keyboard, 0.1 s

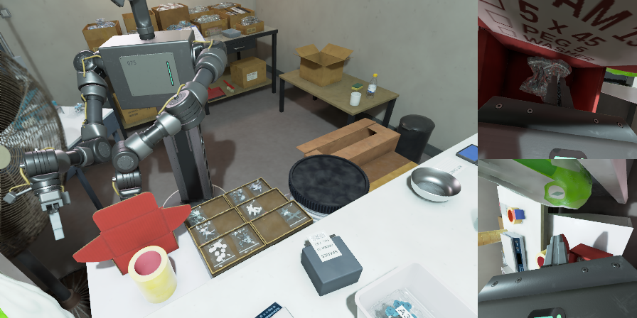R -547 597 455, 21 75 -63, -62 60 51, 0. L -396 746 544, 1 89 -46, -85 -24 -47, 3. Base. Camera 1618, -5 62 78, 100 8 0

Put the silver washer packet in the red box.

L> f5 s1 z40
